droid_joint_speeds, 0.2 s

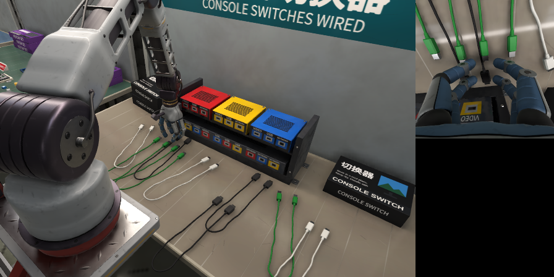R joints -25 61 94 0 25 -59, 712 246 837, 0 0 -100, 12 99 0, 31, tips 18 -23 147, 18 23 147, -18 23 147, -18 -23 147. Torso joints 564. Base. Camera 66 -386 1481, 66 46 -59, 58 -81 2

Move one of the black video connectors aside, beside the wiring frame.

[0.01, 0.13, -0.07, 0.00, -0.05, -0.18, 0.75, 0.000, 0.000, 0.000, 0.000, 0.000, 0.000, 0.000, 0.000, 0.000, 0.000, 0.000, 0.000, 0.000, 0.000, 0.000, 0.00]
